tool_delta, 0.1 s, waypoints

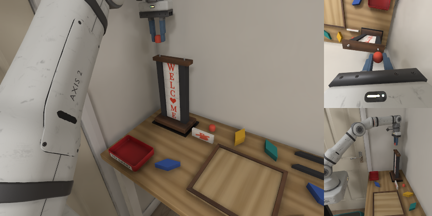R -26 146 716, 0 100 0, -91 0 42, 27. Base. Camera 526, -5 54 84, 100 8 0

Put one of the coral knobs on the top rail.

R500500520500500500473 B500500500
